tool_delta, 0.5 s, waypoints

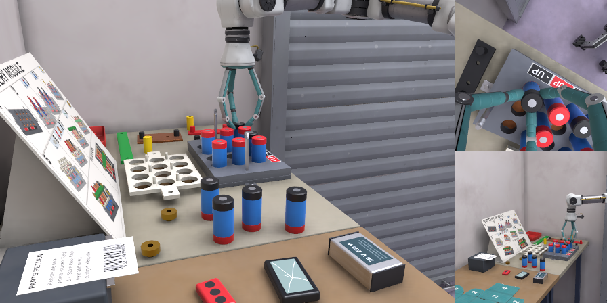R 25 245 953, 1 100 -3, 30 -3 -95, 25, tips 0 -18 198, 17 10 199, -17 10 199. Base. Camera 320, 0 31 95, 100 1 0

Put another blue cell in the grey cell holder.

R497507478500500506504t500498500i503502501m497502501 B500500500
